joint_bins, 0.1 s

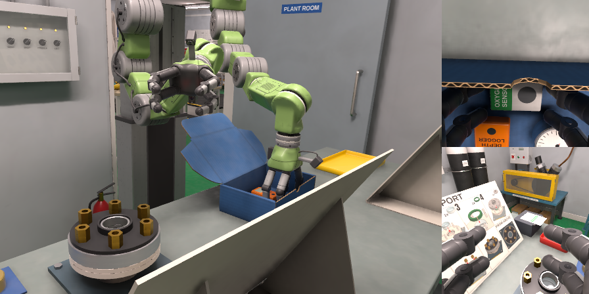R joints 8 -20 55 94 107 82 -76, 547 -443 1181, 55 -79 -26, -82 -57 0, 60, tips 19 -38 147, 18 37 147, -18 37 146, -18 -38 146. L joints -32 45 21 22 146 106 -85, 581 -119 900, 0 0 -100, 11 -99 0, 61, tips 19 39 147, 18 -39 146, -18 -39 146, -18 40 147. Torso joints 772. Base. Camera 1009 -846 1269, -64 72 -27, 74 67 5

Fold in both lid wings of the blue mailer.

128 128 128 128 128 128 128 121 128 128 128 128 128 128 128 128 128 128 128 128 128 127 129 128 128 128 128 125 128 128 128 128 128 128 128 128 128 128 128 128 128 128 128 128
